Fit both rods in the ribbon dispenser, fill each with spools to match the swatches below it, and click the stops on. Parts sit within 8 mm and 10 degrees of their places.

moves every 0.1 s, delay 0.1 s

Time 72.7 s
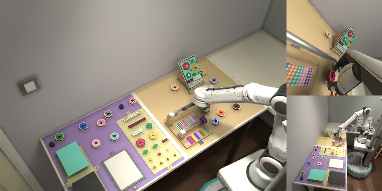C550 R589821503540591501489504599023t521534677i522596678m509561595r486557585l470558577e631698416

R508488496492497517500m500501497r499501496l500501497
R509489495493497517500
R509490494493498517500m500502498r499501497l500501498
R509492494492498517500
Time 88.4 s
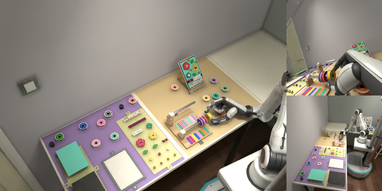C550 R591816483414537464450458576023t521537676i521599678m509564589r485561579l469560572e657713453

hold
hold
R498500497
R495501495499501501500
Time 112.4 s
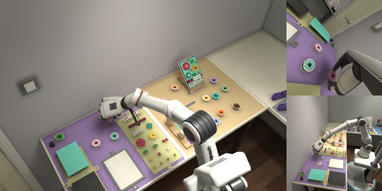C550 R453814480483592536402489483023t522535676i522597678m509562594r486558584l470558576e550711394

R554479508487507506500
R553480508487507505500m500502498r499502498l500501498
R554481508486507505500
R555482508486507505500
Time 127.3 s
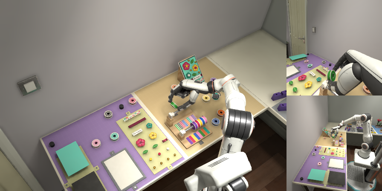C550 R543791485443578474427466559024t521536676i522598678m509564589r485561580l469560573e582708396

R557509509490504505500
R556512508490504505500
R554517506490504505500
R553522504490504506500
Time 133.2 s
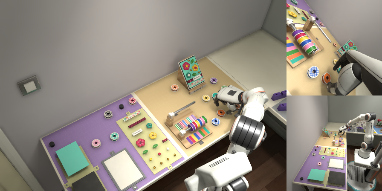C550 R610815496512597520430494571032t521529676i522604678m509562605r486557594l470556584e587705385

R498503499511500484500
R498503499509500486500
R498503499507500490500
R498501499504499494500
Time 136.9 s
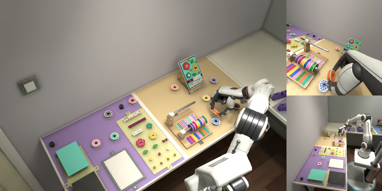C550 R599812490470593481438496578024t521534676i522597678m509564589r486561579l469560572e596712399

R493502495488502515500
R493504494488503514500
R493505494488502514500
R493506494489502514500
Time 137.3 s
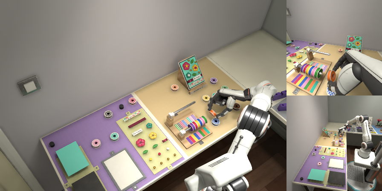C550 R595812487450580467442497581024t521534676i522597678m509564589r486561579l469560572e602718407

R493508494489502514500
R493508494488502515500
R495508495489502513500
R496506496492501509500t502510498
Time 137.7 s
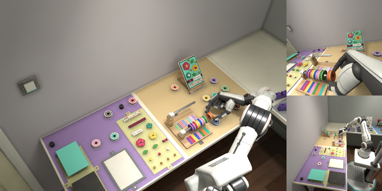C550 R591814484433560456444499583024t521534676i522597678m509564589r486561579l469560572e608726414

R497503497496501506500
hold
hold
hold
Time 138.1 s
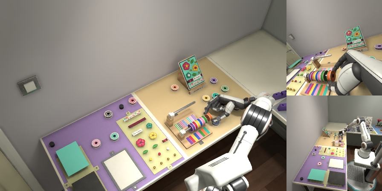C550 R590816483427550453446500584024t521535676i522597678m509564589r486561579l469560572e611730417

R497499497
R494499495500499500500
R491499493
R489499493t501507499i501493499
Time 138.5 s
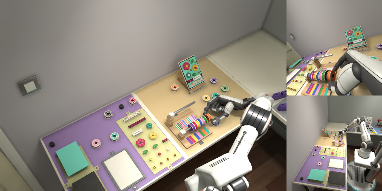C550 R589816482427550453445500584024t521535676i522597678m509564589r486561579l469560572e610730416

R488499491t500502500i500498500
R487499491t500499500i500501500
R490499493t500499500i500501500
R493499495t500498500i500502500
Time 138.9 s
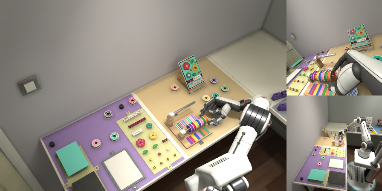C550 R583816479428550452445500584027t521533676i522598678m509564589r486561579l469560572e607726414

Rt500498500i500502500
Rt500497500i500503500
Ri500504500m500499505r500499502l500499502
Rm500498510r500499506l501497507
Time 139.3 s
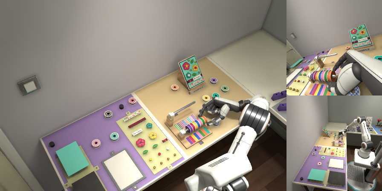C550 R582815478428550452445500583031t521531676i522601678m509564589r486561579l469560572e607725414

Rm500497511r500498505l500498505
R502498501m499499510r500497509l501498507
R506496504r500498507l500500504
R512493507m500500503r499501505l500500504
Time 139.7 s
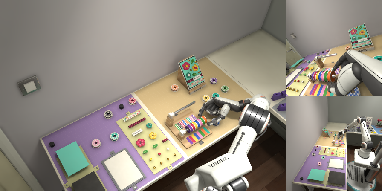C550 R583815479428550452445500583031t521530676i522604678m509561602r486558588l469557580e607726414

R518491511m500501502r500500503l501500502
R519490514502500497500l501500502
R517491515506499492500l501499501
R514490516510498488500m500500501r500499501l500499501
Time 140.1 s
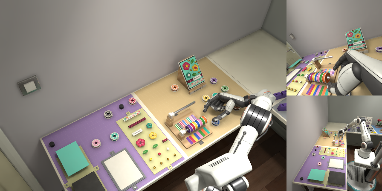C550 R591812484429553453445500583032t521530676i522604678m509562605r486558593l469557583e609728415

R512492517511498487500
R510494518512498486500l501499501
R509495519512498485500
R508495519513499485500
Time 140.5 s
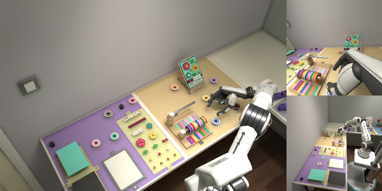C550 R597810492443573461442498581032t521530676i522604678m509562605r486557593l470555584e607726414

R507498519513499486500
R506499520513498486500
R504500521512498485500
R503500520512498485500
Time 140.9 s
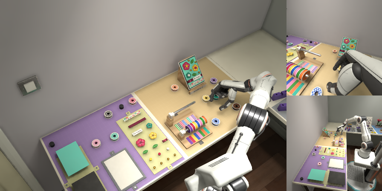C550 R602811502462589474439496579032t521530676i522604678m509562605r486557593l470555584e603722412

R503501520513498485500
R502502519513498486500
R501503518513499486500
R500503517513499485500
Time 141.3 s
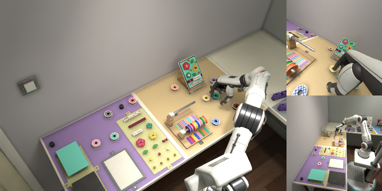C550 R604812512482598490436496576032t521530676i522604678m509562605r486557593l470555584e599719410

R500503516513498485500
R500504515513498485500
R499505514513498486500
R498504512513498486500
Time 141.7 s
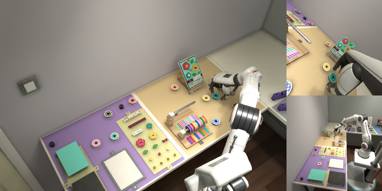C550 R606814521504600507433497574032t521530676i522604678m509562605r486557593l470555584e593716407

R498504510513498485500
R498504507513498485500
R498505505513498485500
R498504503511498488500
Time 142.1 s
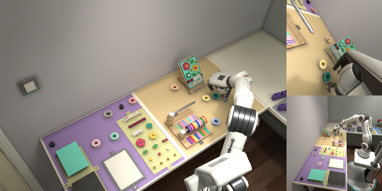C550 R607816527524593526430499571032t521530676i522604678m509562605r486557593l470555584e588712402

R498503500508499491500
R499502498505499494500
R499501498502500497500
R500499499
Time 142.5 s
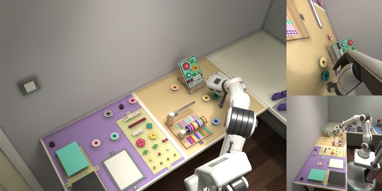C550 R607817528535587535429500570032t521530676i522604678m509562605r486557593l470555584e585710399

hold
hold
R500503499
R500510498
R500516498
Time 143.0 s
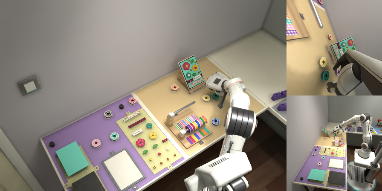C550 R607817528535587535429500570032t521530676i522604678m509562605r486557593l470555584e585710399

R500517499
R499514499t500504501i499495500
R499510499
R500505499t500504500i500494500
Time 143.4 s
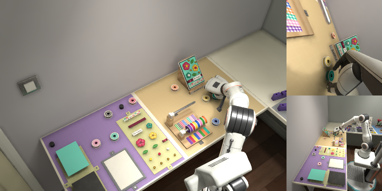C550 R607825527535587535429500570031t521530676i522603678m509562605r486557593l470555584e586712402

Rt500506500i500494500
Rt500506500i500494500
Rt500501499i500497499
Rt501504498i501494498m500500498r500500499l500501499
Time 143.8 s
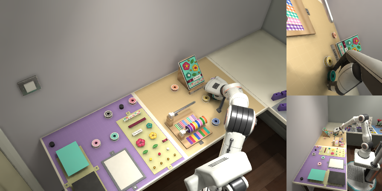C550 R607826527535587535429500570024t521535677i521598679m509562605r486557593l470555584e586712403

R500496499t501508498i501490498m500499495r500500496l501500496
R500490499t501511498i501490498l501501496
R500484499498500503500m500500495r500500496l501501496
R500482497494501508500m500500495r500500496l501501496
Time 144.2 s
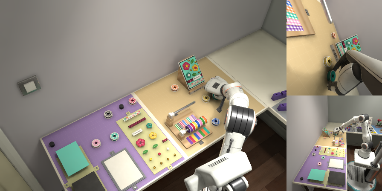C550 R607825527535587535429500570023t521535676i522597678m509561601r486557590l470556581e586711402

R501483494491502511500r500500496
R501484490489502513500m500500496r500501496l500501497
R500486487488502514500m500500496r500501496l500501497
R499488485487502515500
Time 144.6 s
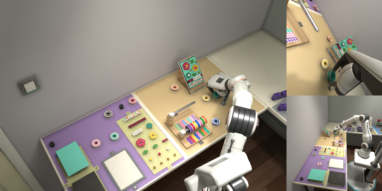C550 R606818524522594524430498572023t521535676i522597678m509561596r486557586l470557577e588712401

R497490483487502515500m500501496r499501496l500501497
R496491482488502515500
R495493480488502515500
R495495479487502515500m500502498r500502499l500501499
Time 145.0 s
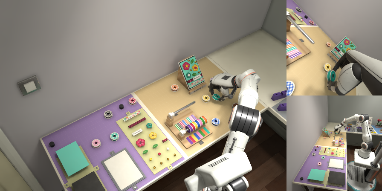C550 R604814517502600507433496574023t521535676i521597678m509562591r486558581l469558573e592713403

R494496478487502514500
R493497477488502514500
R493499476488502515500r499502499
R493500477487502515500
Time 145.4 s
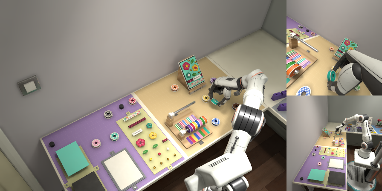C550 R600812507481598490437496577024t521535676i521597678m509564589r486560580l469559573e595715405

R493501478487501515500
R493502478487501515500
R493503478488502515500
R493504479487502515500
